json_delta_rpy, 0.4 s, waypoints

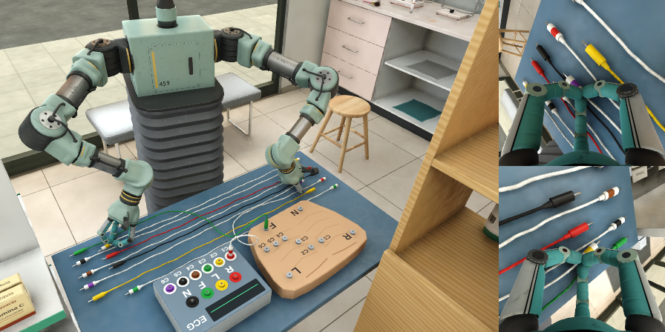R 444 -310 13, 21 -50 -84, -64 -72 27, 2, tips 0 -8 133, 7 4 129, -9 7 132. L 382 365 13, -22 50 -84, 96 -3 -27, 2, tips 0 9 132, 7 -4 129, -8 -7 133. Base. Camera 1313 -240 929, -73 32 -61, 37 93 4

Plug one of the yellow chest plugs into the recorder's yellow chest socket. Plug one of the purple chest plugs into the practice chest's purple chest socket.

{"right": {"position": {"x": -2.8, "y": 4.0, "z": 28.8}, "rotation": {"roll": 0.2, "pitch": 0.2, "yaw": -0.7}, "grip": 0.00, "thumb": {"thumb_x": 0.0, "thumb_y": 6.0, "thumb_z": -3.9}, "index": {"index_x": -2.2, "index_y": -1.1, "index_z": -1.1}, "middle": {"middle_x": 6.4, "middle_y": -5.5, "middle_z": -5.0}}, "left": {"position": {"x": 0.9, "y": -4.6, "z": 28.4}, "grip": 0.00, "thumb": {"thumb_x": 0.0, "thumb_y": -5.1, "thumb_z": -3.4}, "index": {"index_x": -0.9, "index_y": 0.5, "index_z": -0.3}, "middle": {"middle_x": 5.9, "middle_y": 5.6, "middle_z": -5.4}}, "base": {"forward": 0.0, "left": -0.1, "turn_left": 0.0}}
